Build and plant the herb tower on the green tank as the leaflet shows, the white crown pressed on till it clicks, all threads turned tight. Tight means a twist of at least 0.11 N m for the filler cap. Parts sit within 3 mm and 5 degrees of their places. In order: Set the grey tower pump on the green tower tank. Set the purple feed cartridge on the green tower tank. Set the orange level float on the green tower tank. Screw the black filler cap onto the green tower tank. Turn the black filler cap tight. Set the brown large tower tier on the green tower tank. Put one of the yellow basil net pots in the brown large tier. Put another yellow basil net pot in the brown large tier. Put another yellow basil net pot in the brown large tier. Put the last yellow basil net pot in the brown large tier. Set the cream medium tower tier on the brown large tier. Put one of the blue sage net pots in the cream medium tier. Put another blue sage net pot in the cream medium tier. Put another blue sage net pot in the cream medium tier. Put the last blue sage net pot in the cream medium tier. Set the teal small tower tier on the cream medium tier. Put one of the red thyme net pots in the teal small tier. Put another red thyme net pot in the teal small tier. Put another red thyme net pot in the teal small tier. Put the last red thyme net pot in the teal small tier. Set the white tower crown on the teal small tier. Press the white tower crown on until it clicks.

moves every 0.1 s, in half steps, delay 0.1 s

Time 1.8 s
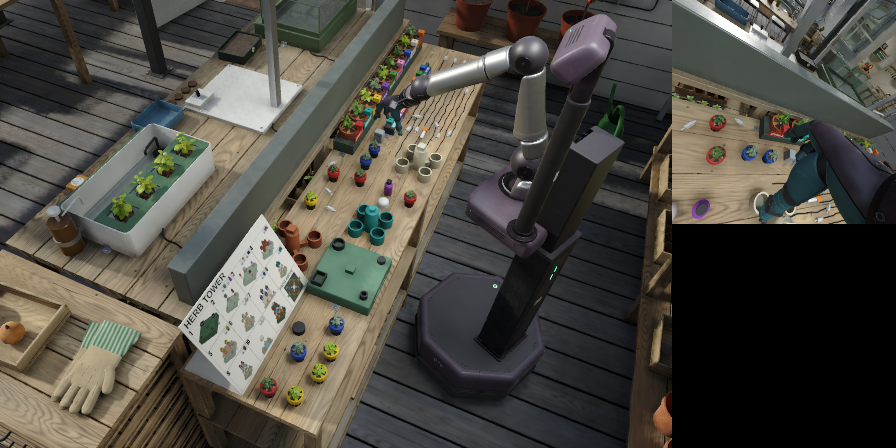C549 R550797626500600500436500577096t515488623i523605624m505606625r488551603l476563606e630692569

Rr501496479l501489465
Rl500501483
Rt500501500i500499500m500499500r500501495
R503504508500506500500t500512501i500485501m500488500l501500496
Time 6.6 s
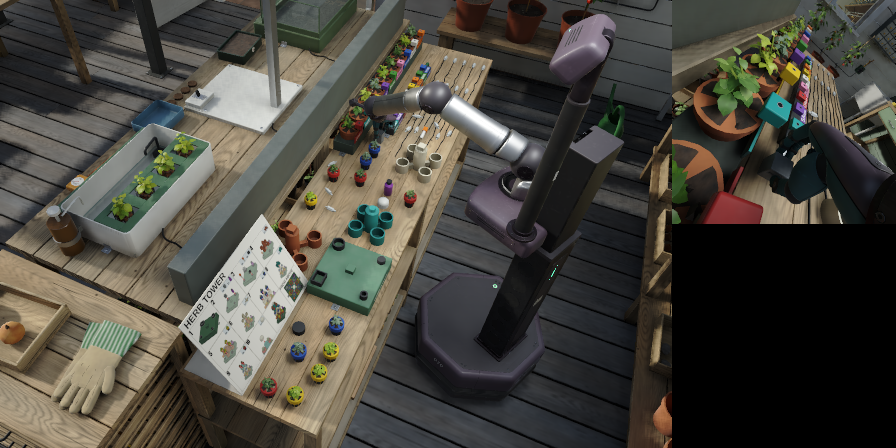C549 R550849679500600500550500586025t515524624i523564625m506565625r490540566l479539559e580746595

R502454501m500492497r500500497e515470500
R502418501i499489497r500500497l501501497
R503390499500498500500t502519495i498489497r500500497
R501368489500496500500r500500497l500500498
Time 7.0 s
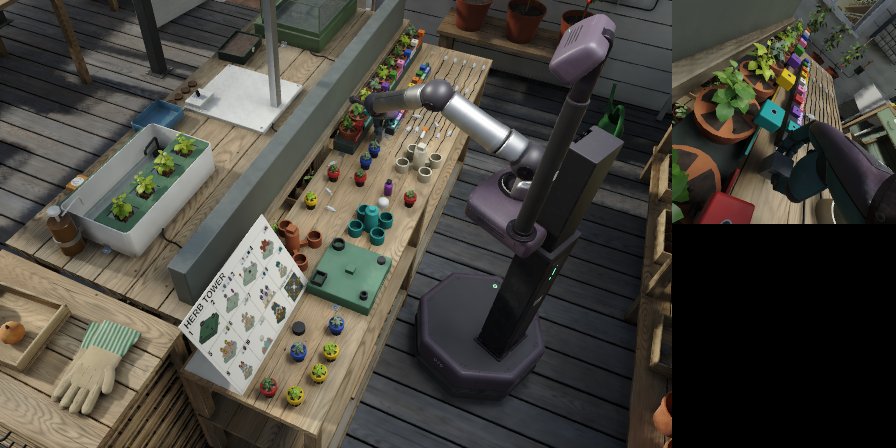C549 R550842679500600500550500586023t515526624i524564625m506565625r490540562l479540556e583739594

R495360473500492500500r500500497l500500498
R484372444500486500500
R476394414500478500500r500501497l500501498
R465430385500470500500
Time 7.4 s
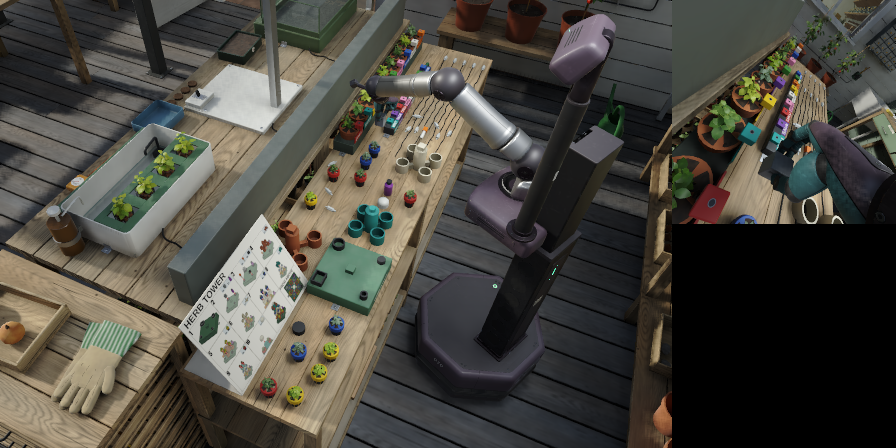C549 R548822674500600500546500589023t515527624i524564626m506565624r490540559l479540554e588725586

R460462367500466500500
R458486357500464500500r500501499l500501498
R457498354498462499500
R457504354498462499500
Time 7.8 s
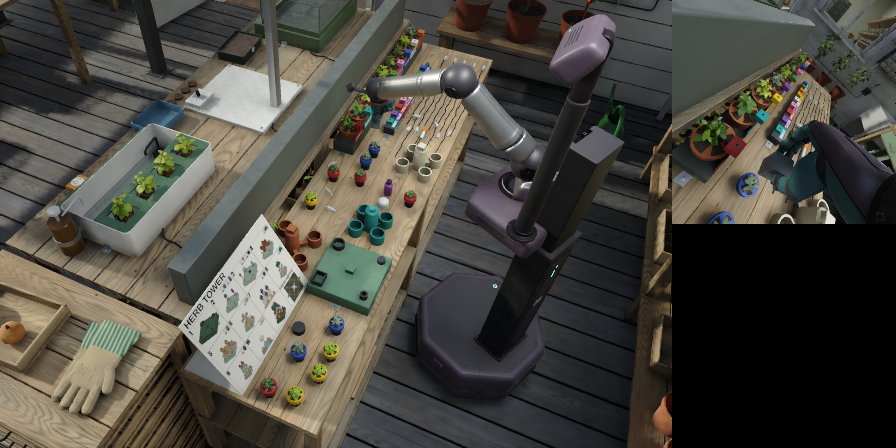C549 R542815654500600501529499596023t515527624i524564626m506565624r490541557l478541552e591716572

R456506352498462499500r499501499
R456506352499462502500
R456506352499462502500e518476438
R456506352499462502500e518480442
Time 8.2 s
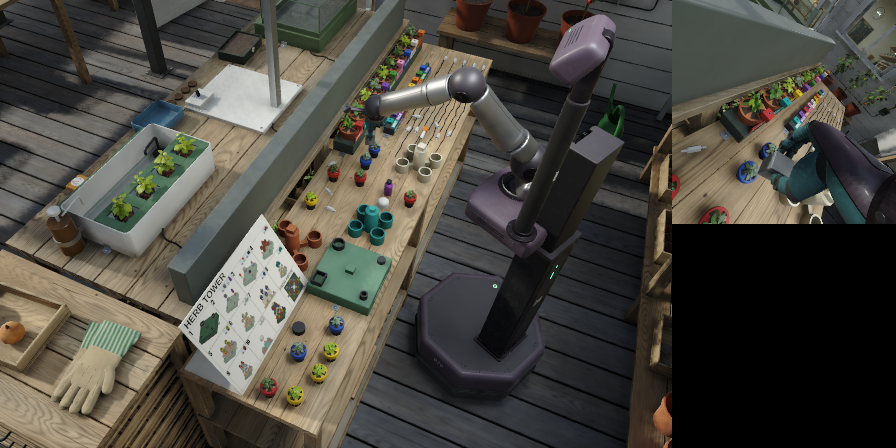C549 R534816631500600500509500600023t515527624i524564626m506565624r490542556l478541551e594711561

R456506352498462499500
R456506352498462499500
R456506352500462500500
R456506352500462500500
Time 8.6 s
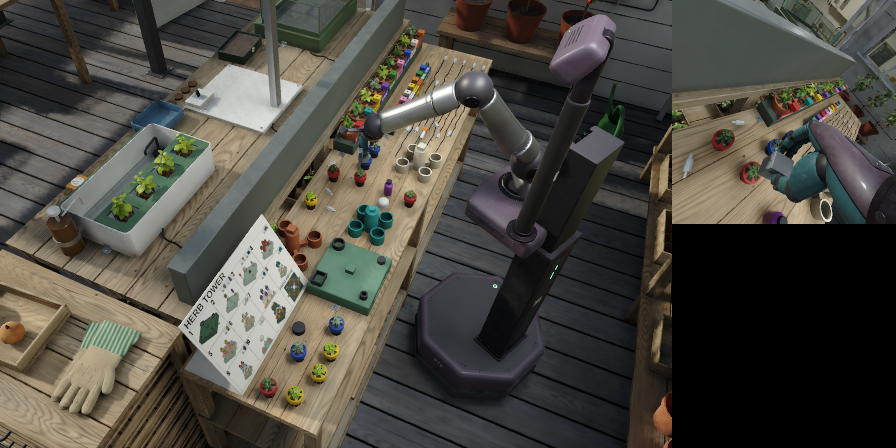C549 R527818608500600500488500599023t515527624i524564626m506565624r490542556l478541551e596709552

R456506352500462500500
R456506352500460500500
R456508352499460502500
R456508354499462502500
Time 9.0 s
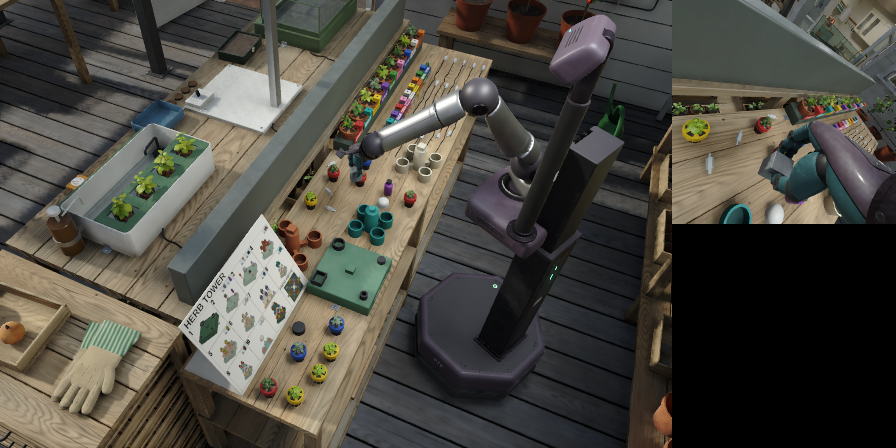C549 R520819584501600500468500595023t515527624i524564626m506565624r490542556l478541551e597709544

R456506354499462502500
R456506352500462500500
R458506353500462500500
R456506352500462500500
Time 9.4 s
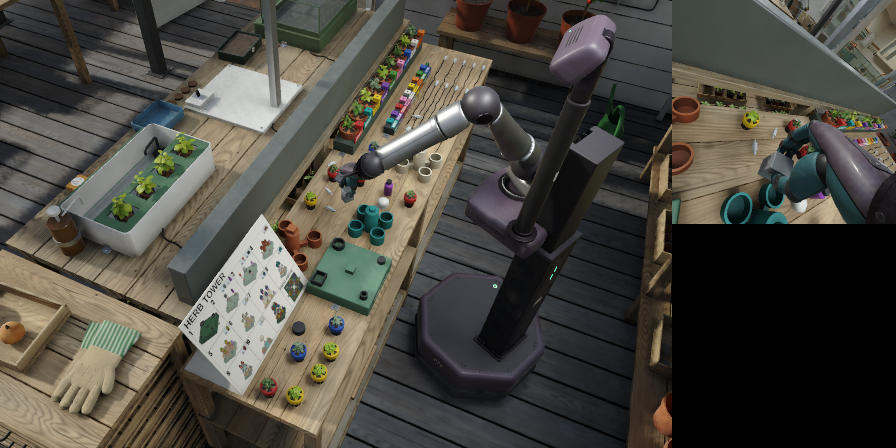C549 R512820562500600500449500586023t515527624i524564626m506565624r490542556l478541551e597712537

R456506352497462501500
R456504352497462501500
R456506352499462502500e481532469
R456506354499462502500e477536469
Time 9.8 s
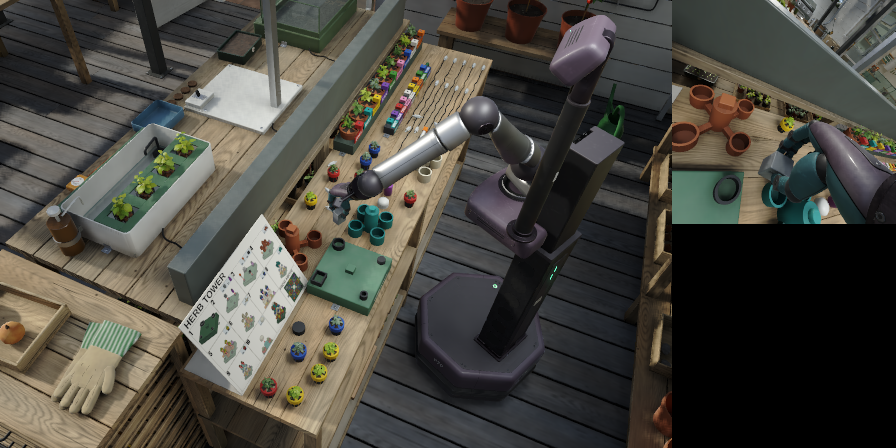C549 R505821538500600500432500574023t515527624i524564626m506565624r490542556l478541551e595716531

R456506354500462500500
R456506354500462500500
R457506354500462500500
R460508358499462502500
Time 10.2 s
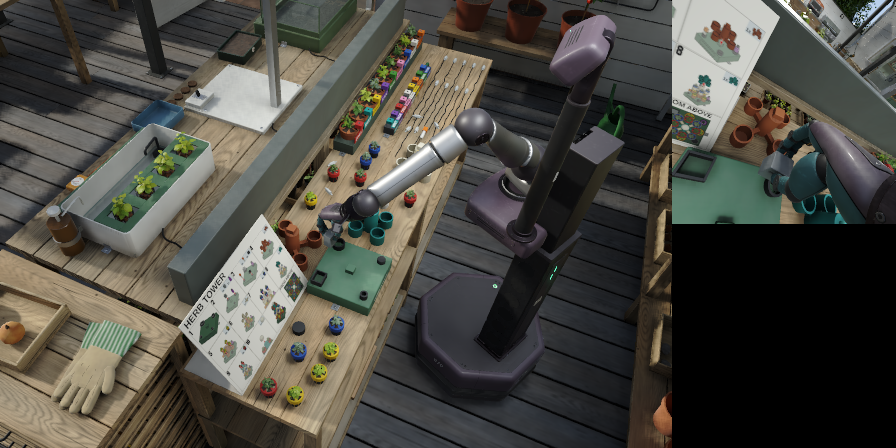C549 R497823515501600500419500558023t515527624i524564626m506565624r490542556l478541551e591722526

R464512373499466502500
R473524406497476501500
R484534444497484501500
R493530477
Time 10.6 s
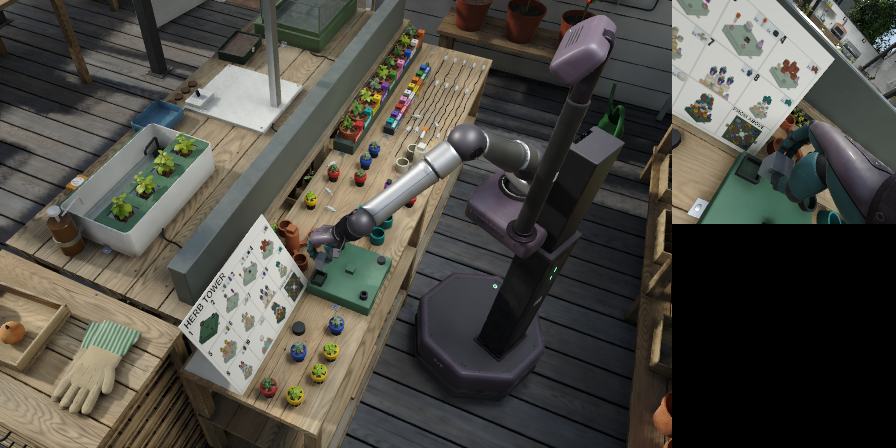C549 R492826496500600500410500543023t515527624i524564626m506565624r490542556l478541551e587730521

R499518493
hold
hold
Rt503519495i498488496r500501499
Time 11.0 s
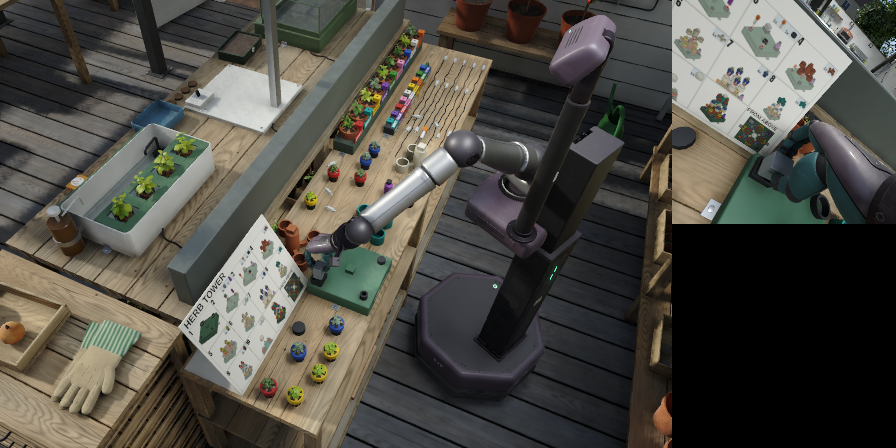C549 R491829494500600499409500541023t515527624i524564626m506565624r490542556l478541551e586732520

hold
hold
hold
hold
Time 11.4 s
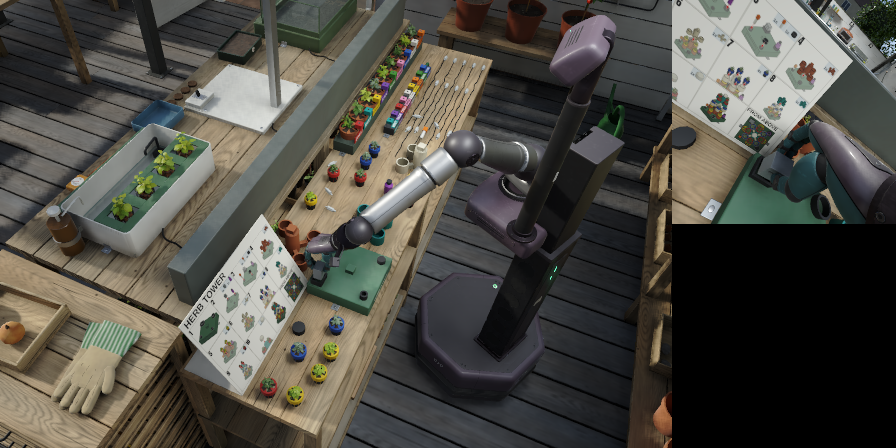C549 R491829494500600499409500541023t515526624i523564626m506565624r490543556l478542551e586732520

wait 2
R502506505502504501500
R501514507501508503500
R502526505
R501532503499506502500
R502536501
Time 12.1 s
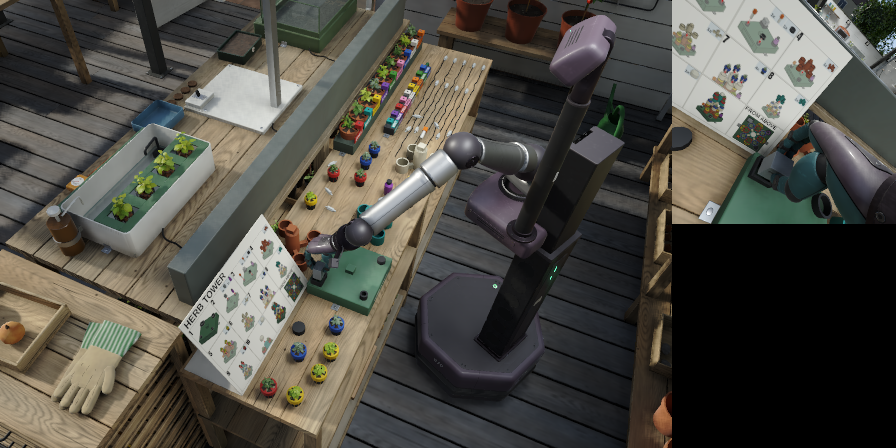C549 R491832495499600500410499544023t515526624i523564626m506565624r490543556l478542551e586734519

R502532501
R502524501
hold
hold
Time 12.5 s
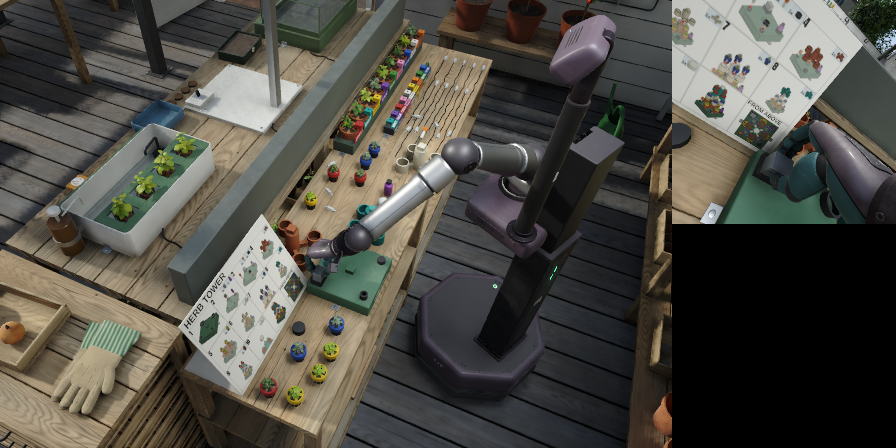C549 R491837495499600500411499545023t516526624i523564625m506565624r490543556l478542551e585736518

Rm499493498
hold
hold
Rt501510498i500494498m500497499
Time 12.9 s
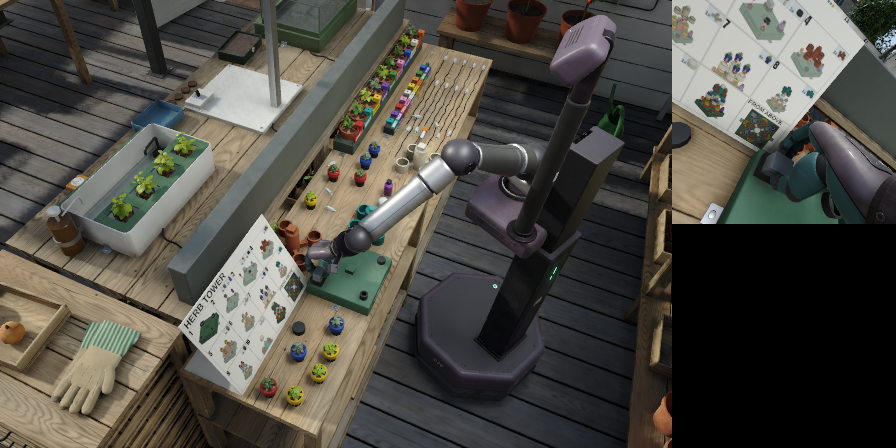C549 R491837495499600499411499545023t516526624i523564625m506565625r490543556l478542551e585737518

R504498502t499500500i501500500m501500500
Rt500498500i500502500m501502500
R504494502t500496500i499504500m500504500
R502478501t500490500i500513500m500511500r500499502l500499501
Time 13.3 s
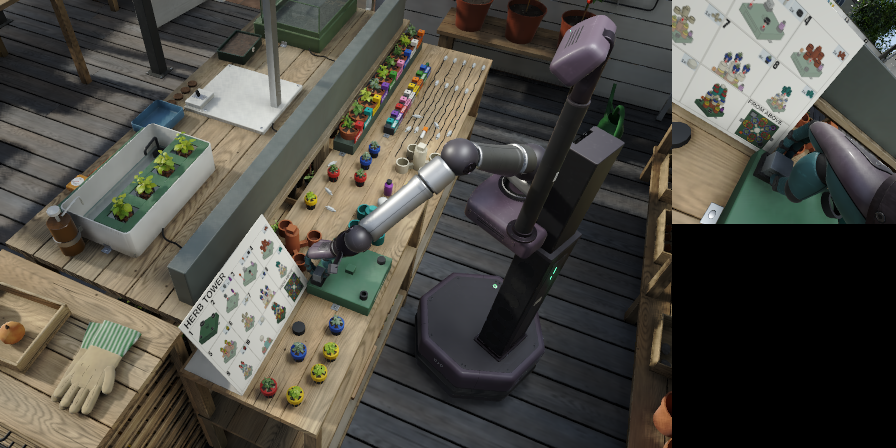C549 R491837495499600500411499545027t515524624i524565626m506566625r490543556l478542551e585736518

R505458504500498500500t500487500i500516500m500514500r500498506l501498505
R517440525500492500500t500491500i500512500r500499504l500499504
R533434553500482500500r500497504l501498504
R551444585500472500500r500499505l500499504
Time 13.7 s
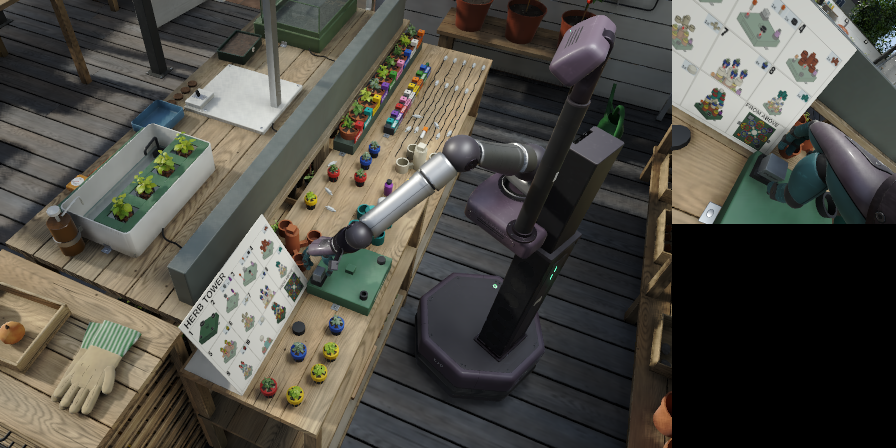C549 R492831497499600500410499543053t515513624i524581626m506580625r490541560l478540555e587729521

R567458608500464500500
R575472623500460500500l500501503
R579480629500456500500r500500502l501500502
R581482630500456500500r500500501
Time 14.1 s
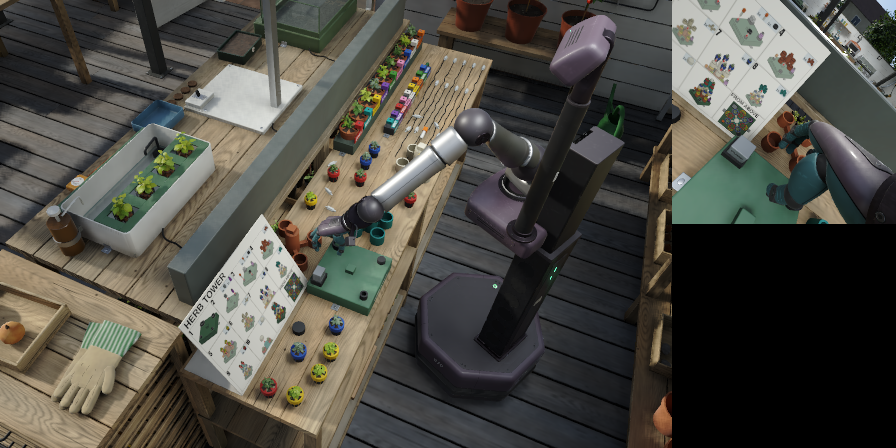C549 R501824513499600500403499525054t515512624i523581626m506581625r490540565l478539559e595714533

R582484631501456498500
R582488631501456498500
R581492630501456498500
R574498620500458500500
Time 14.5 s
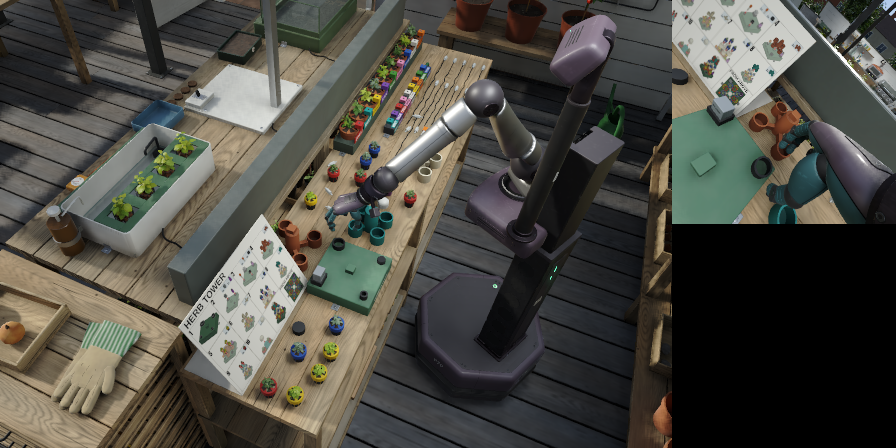C549 R513822534500600500400500502054t515512624i523581626m506581625r490540566l479539560e601705551

R568500609500462500500
R564502600500466500500e539504677
R560504599500468500500e546520685
R559506600500468500500e556536692
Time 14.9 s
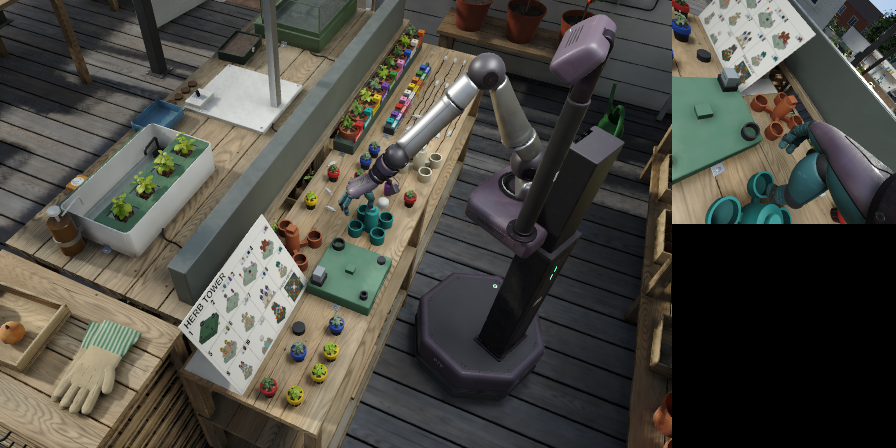C549 R524823551500600500402500481054t515512624i523581626m506581625r490540566l479539560e607704578

R560510603498466499500e571556698
R564512609497464501500e589576702
R568516615497460501500
R573520622499458502500
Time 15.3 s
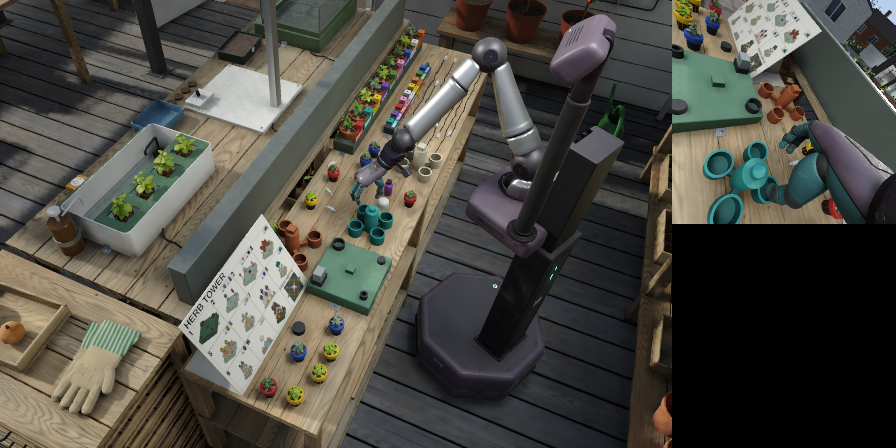C549 R533825567501600500407501463054t515512624i523581626m506581625r490540566l479539560e619714608

R575522628501456503500
R576524630501456503500
R575526628499458502500
R571530621499460502500
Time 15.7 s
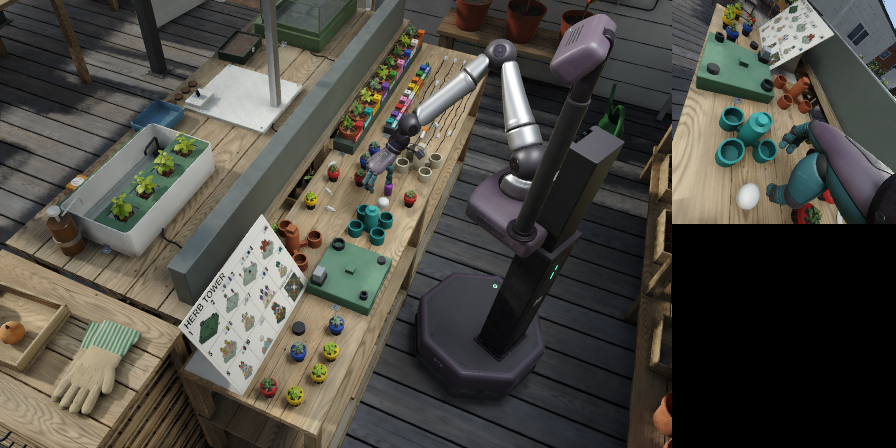C549 R545829587501600500418501443054t515512624i523581626m506581625r490540566l479539560e640736633

R561534601500466500500
R541542568500476500500
R523542535
R509530513
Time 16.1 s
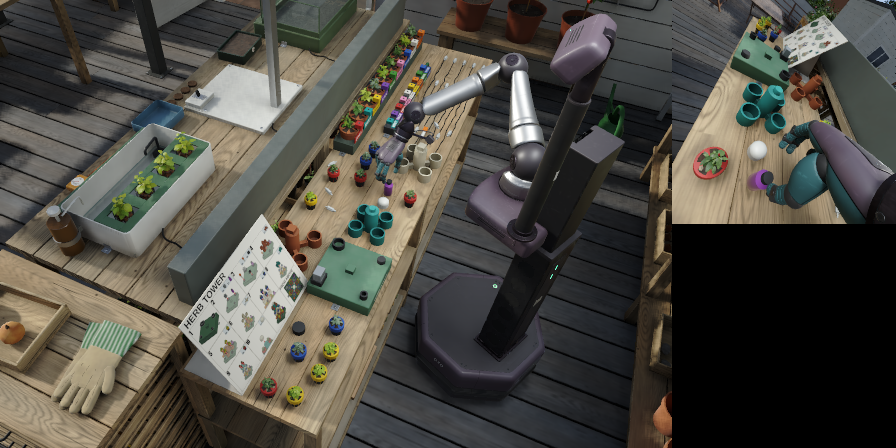C549 R554835602500600500429500430054t515512624i523581626m506581625r490540566l479539560e651750640

hold
hold
hold
R503500499
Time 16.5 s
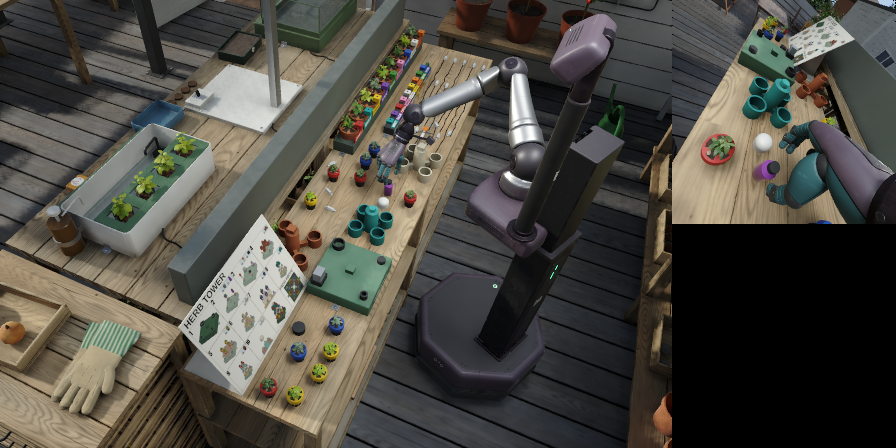C549 R554838603500600500430500429054t515512624i523581626m506581625r490540566l479539560e651752640

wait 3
R501500498
hold
hold
R501512498t500505500i500495500m500495500
R499526497
R499542497t500505500i500495500
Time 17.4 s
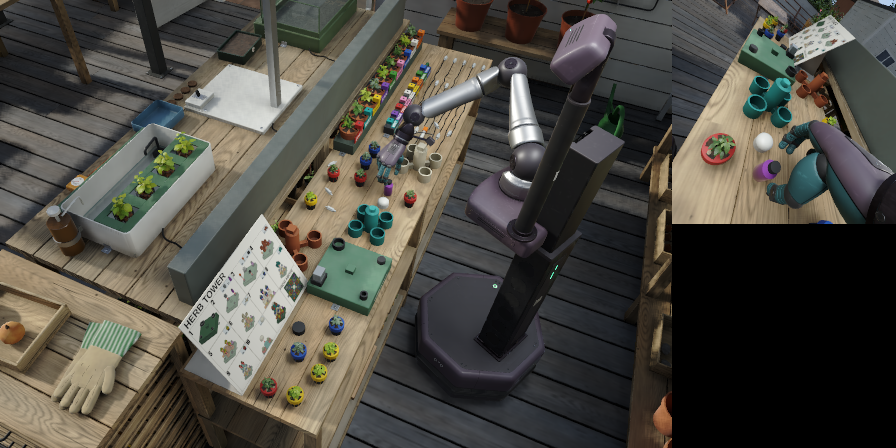C549 R554840603500600500430500429047t515515624i523578626m506577625r490540566l479539560e650752641

R499550497t500504500i500494500m500496501e489532508
R501550498t500504500i500494500m500496501e489536508
R501544498t500504500i500494500m500495500
R503530499t500504500i500494500m500494500
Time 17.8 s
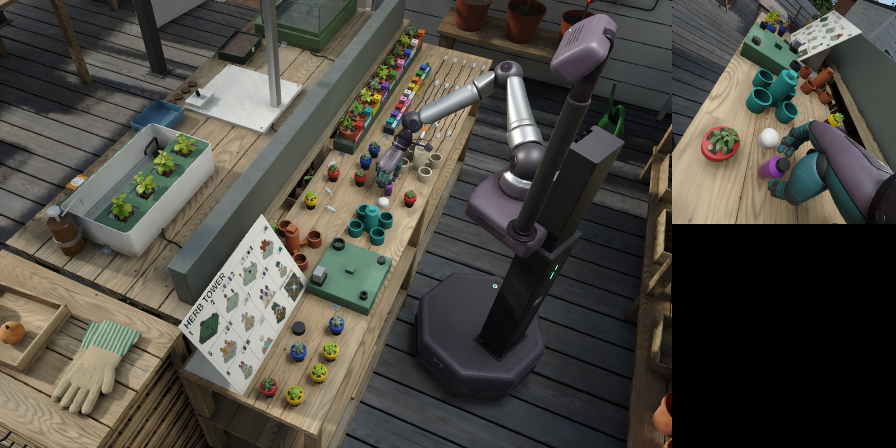C549 R554847603500600500430500429037t515520625i523571626m506572626r490540566l479539560e648757642

Rt500504500i500494500m500494500
Rt500505500i500494500m500495500
Rt499505500i500494500m500494500
Rt499500500i500499500m500494500
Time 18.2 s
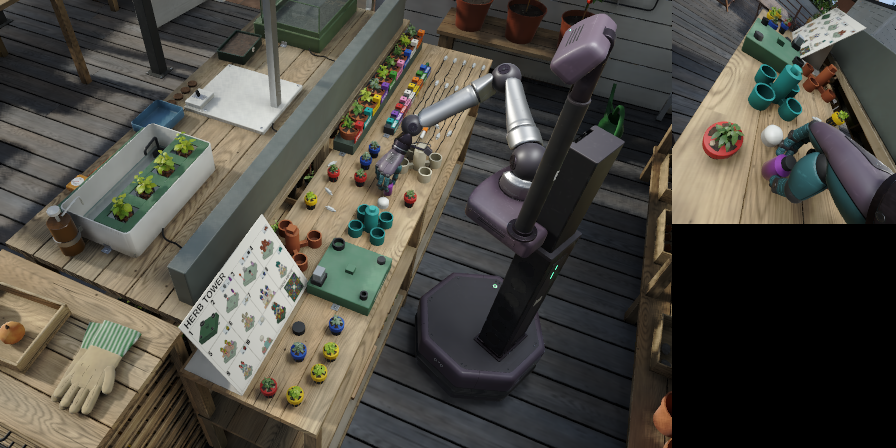C549 R554849603500600500430500429027t515523625i524565626m506566626r490540566l479539560e648758642

Rt500508498i500495498m500496498
Rt502525493i498488496m499490495r500501498l500501498
Rt504533488i498485494m499487493r500500497l501500497
Rt503531489i498485495r500500497l501500497
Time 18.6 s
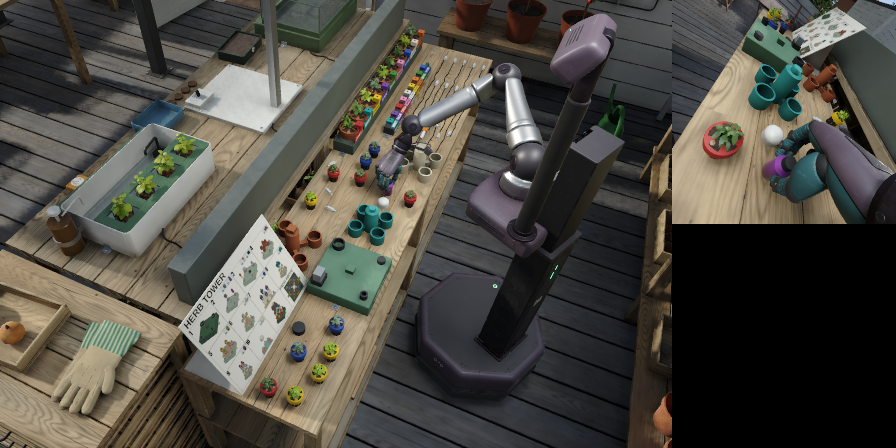C549 R554849603500600500430500429024t515525624i524563625m506564625r490540564l479539558e648758642

R501496498i498484495m500486494r500500497l501500497
R501478498r500500497
R500456496r500500497l500500498
R491428482500502500500r500500497l500500498
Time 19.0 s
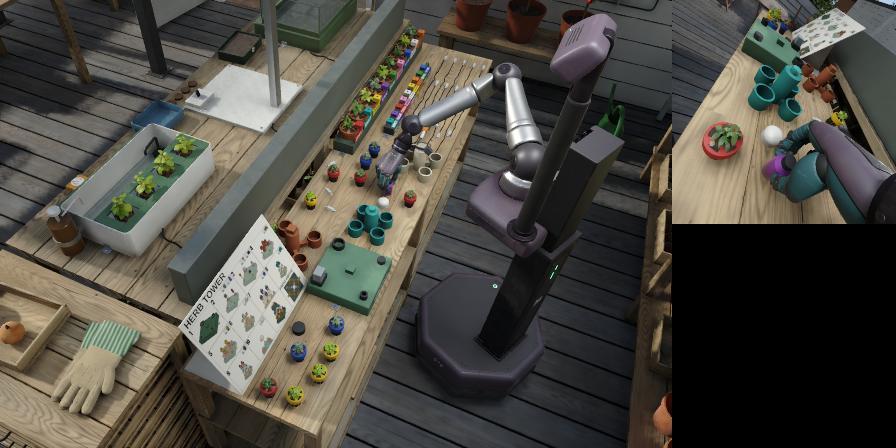C549 R554847603500600500430500429023t515526624i525563626m506565625r490540561l479539555e648757642

R477410463500506500500
R460404435500508500500t504530489r500501497l500501498
R446408411500512500500
R437412394500514500500e424412454
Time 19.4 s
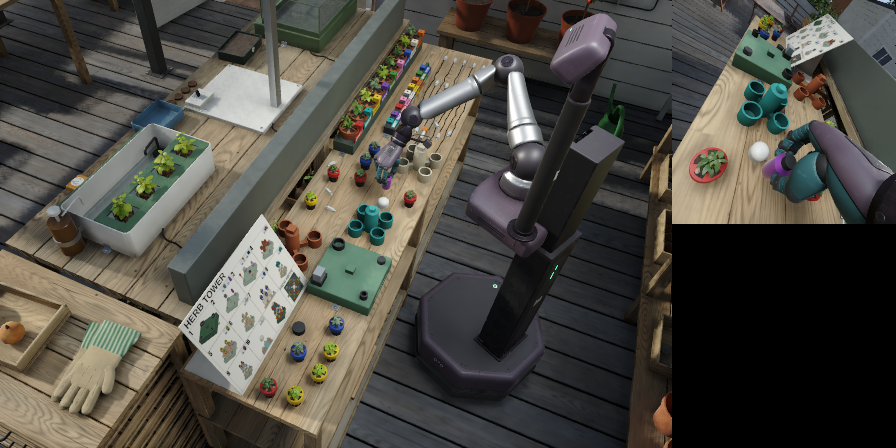C549 R549833595500600500427500431023t515526624i525563626m506565625r490541558l479540552e644745638

R433418387500514500500r500501499l500501499
R429426383500516500500
R426436380499516502500
R424452374499518502500i496484494r499501499l500501499
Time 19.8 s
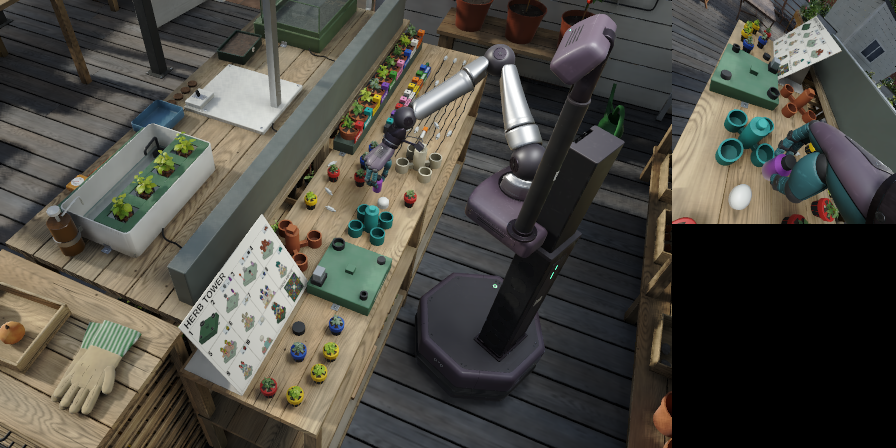C549 R537821577501600500422501438023t516526624i525563626m506565625r490541557l478541552e630731628

R423470372499518502500
R422488369500518500500
R419506370499516502500t504532488i497482493m499485493r500501500
R421522371501516503500t504535485i497480492m499483492
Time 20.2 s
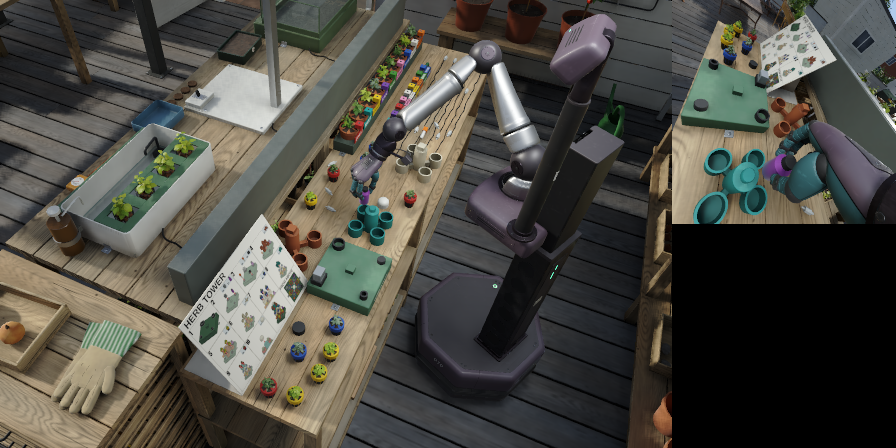C549 R525819557501600500416501445023t516526624i523564626m506565625r490542556l478542551e612721611

R424534374501516503500t505539483i497478491m499481491
R428540380501516503500t505541482
R434542390499516502500t505540482e409504367
R446538408499512502500i497478491m501481491e431510388
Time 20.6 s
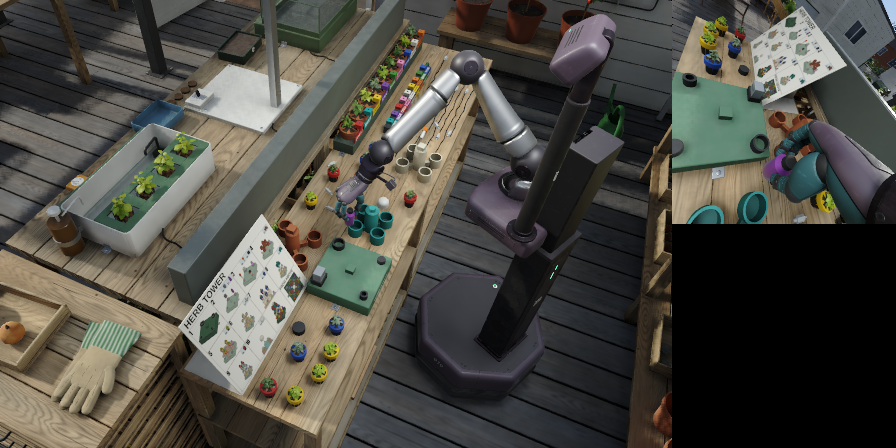C549 R512825538501600500412501453023t516526624i524563626m504564625r490543556l478542551e595719590

R461530431499510502500e448512412
R477518459e469508444
Re484504468
hold
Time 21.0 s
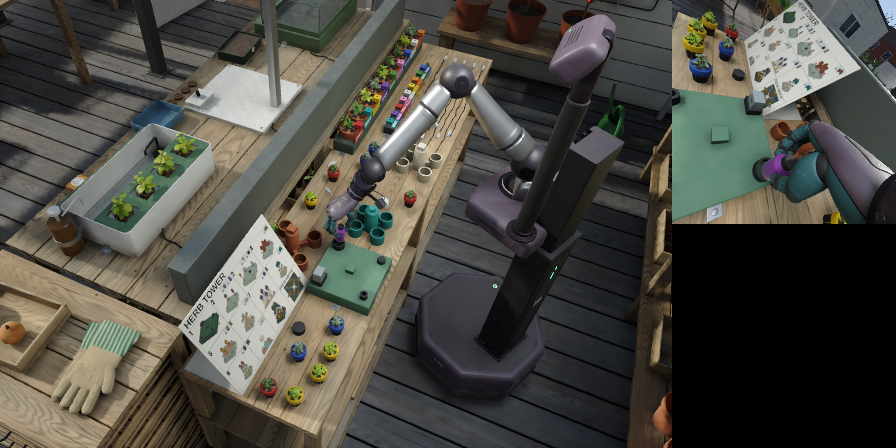C549 R507829529500600499410500457023t516526624i525563625m508565625r490543556l478542551e589720579

R501500498502500501500
hold
hold
hold
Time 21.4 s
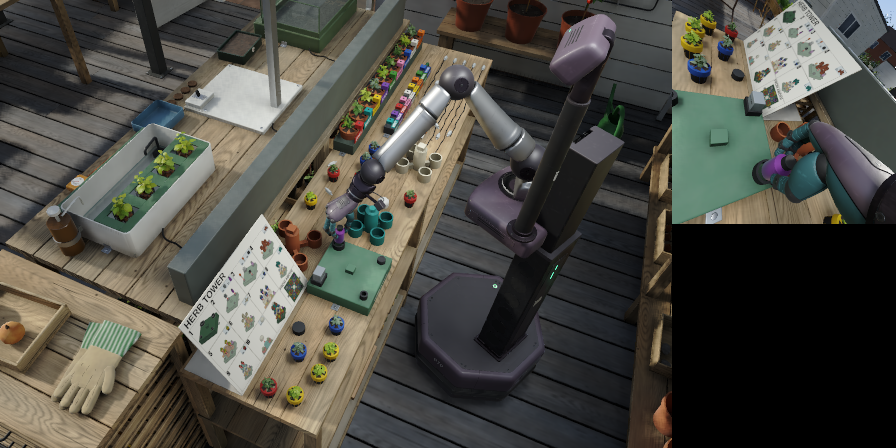C549 R507829529500600500410500457023t516526624i525563625m508565625r490543556l478542551e589720578

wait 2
R502506501498500499500
R502516501496500498500
R501528503
R502532501t506541482i495478491
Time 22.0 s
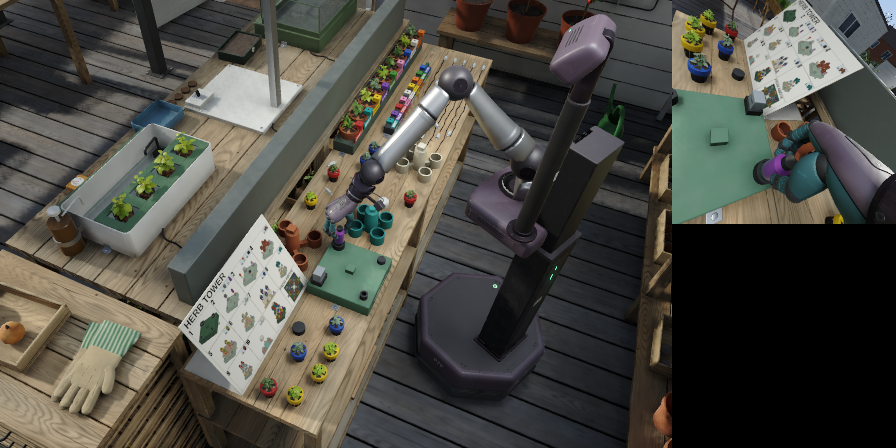C549 R507831529501600499410500457023t516526624i525563625m508565625r490543556l478542551e588721579

R502532501
R503526499
R504528502
R504528502
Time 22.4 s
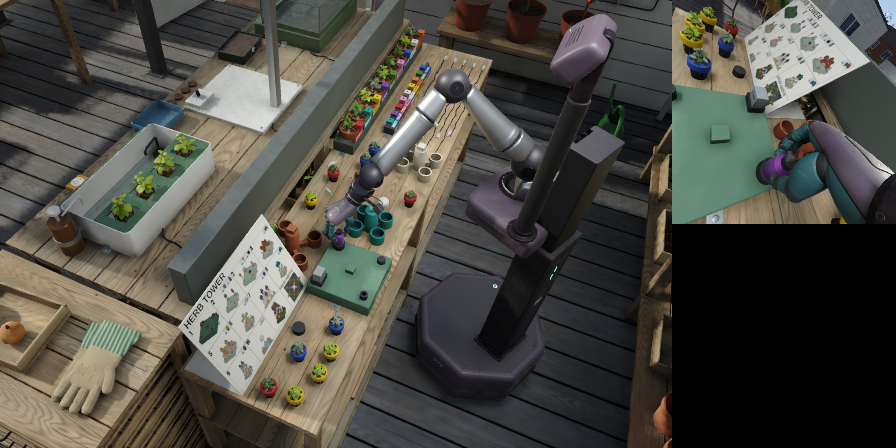C549 R506834529500600498410500457023t516526624i525563626m508564625r490543556l478542551e586723578

R504532502
R506530501
R506524501
hold
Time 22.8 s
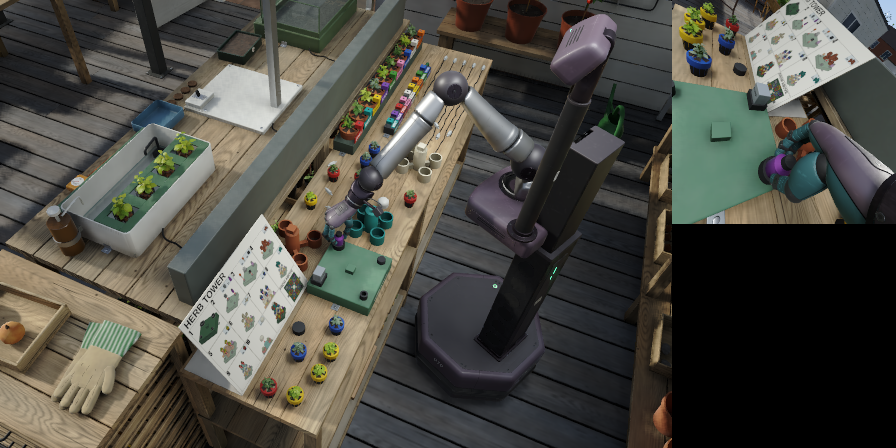C549 R506837529500600498410499457023t516526624i525563625m508564625r490543556l478542551e585724577

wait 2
R505508503t503522493i497489496m499490496
R505500503t500501500i500500501m500499500
R505498503t500498500i500502500m500502500
Rt500496500i500504500m500504500
Rt500492500i500511499m500510500r500499502l500499501
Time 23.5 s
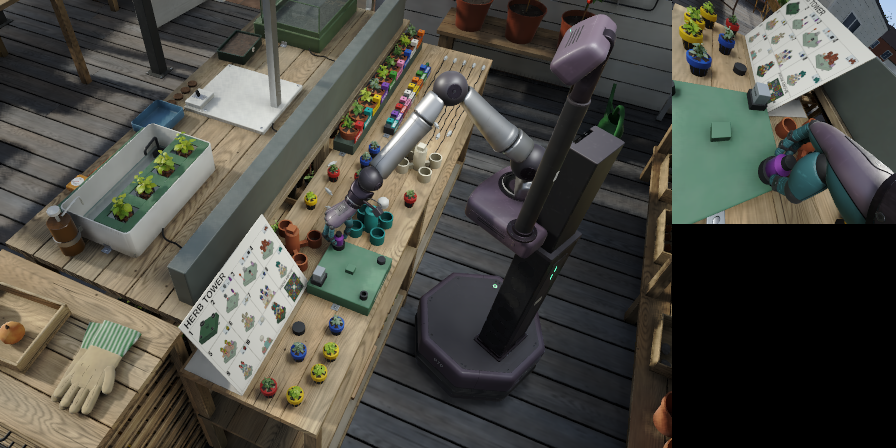C549 R506837529501600498410500457027t516523625i525565626m507566625r490543556l478542551e585724577

R506494501t500486500i500519499m499518500r500499504l501497503
R504478500t499490500i499515499m499513500l500499504
R504456502t499496500i499507500m499506500r500499506l500499503
R508430511498502499500i499500500r500499505l500501504
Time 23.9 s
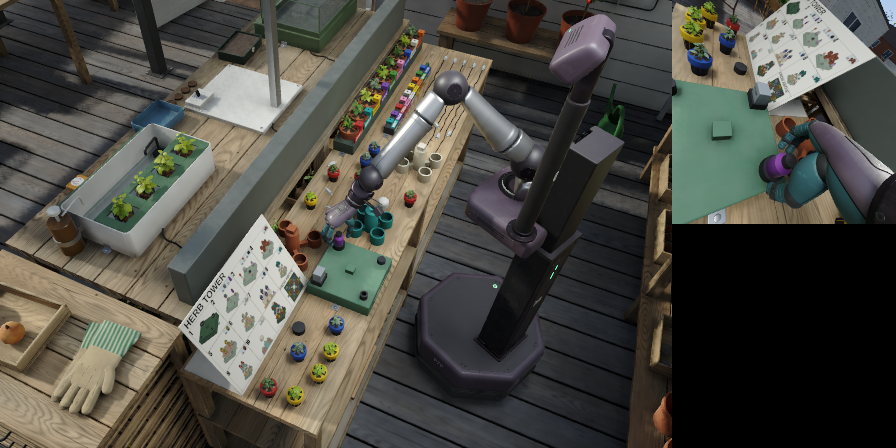C549 R507836529501600498410500457056t515511625i524583625m507582625r490542560l478540554e586723578

R518412528496504498500m500499500r500499505l501499504e549468551
R536420561495510497500i500499500m500499500r500500502l501499504e565464568
R554442592493514497500i500499500r500500502e575466581
R566466614491518496500e580472588
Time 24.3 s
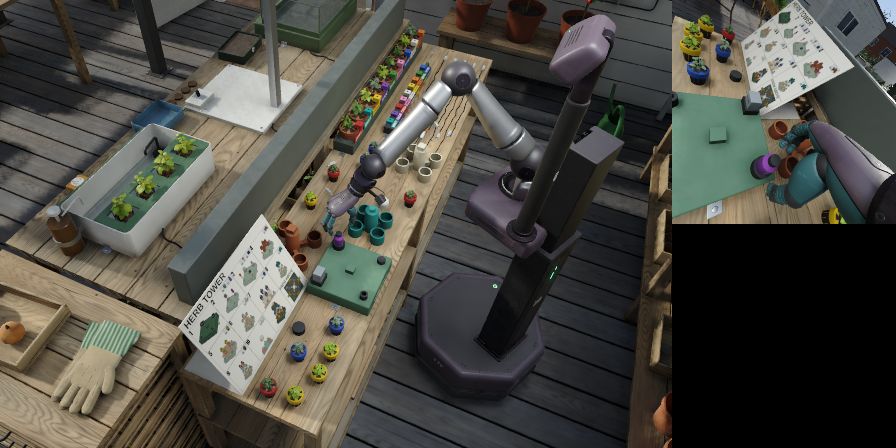C549 R510824535501600497409500460054t515512625i524582625m506581625r490541565l479539559e595717587

R572482626491518496500e583482592
R574496629490518498500e585492592
R576504630490520498500e587502593
R576514630490520498500e587512593
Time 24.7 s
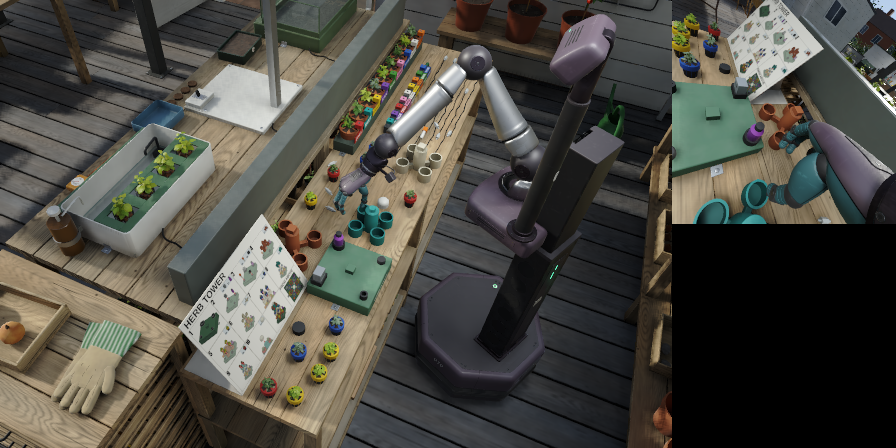C549 R520821554503600491405500469054t515512625i524581625m506581625r490541566l479539559e609715601

R576522630490520498500e587522593
R574532629490520498500e588534591
R573538627490518498500e588542590
R574544625490518498500e591552589
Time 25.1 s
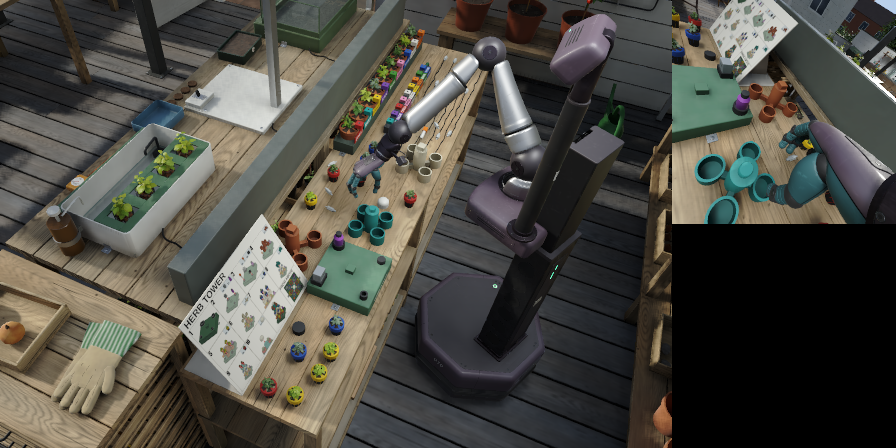C549 R532825574503599486402500480054t515512625i524581625m506581625r490541566l479539559e623719615

R572548624490518498500
R569550618490518498500
R562548608492516498500
R552540588494514499500
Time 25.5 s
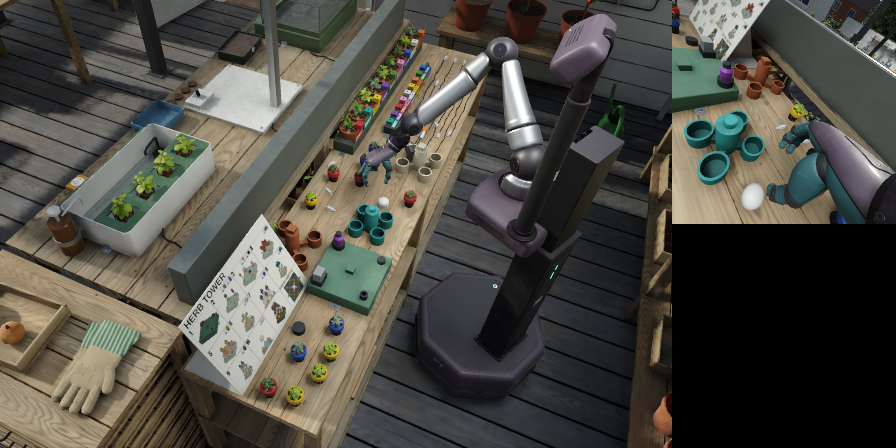C549 R543832593502598480401500489054t515512625i524581625m506581625r490541566l479539559e637728628

R539530567496510500500
R525518540
hold
hold
